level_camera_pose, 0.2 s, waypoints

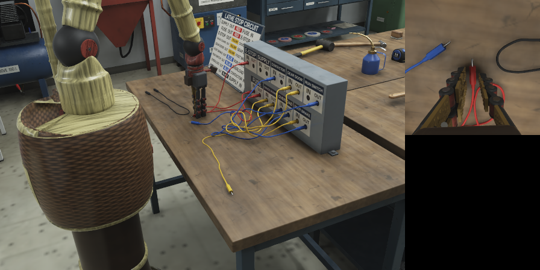R -62 696 1496, -1 100 0, -52 0 85, 22. Base. Camera 716, -3 47 88, 100 7 0
R484674624499600500448500585022 B500500500

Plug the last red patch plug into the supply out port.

R485674624499600500448499585022
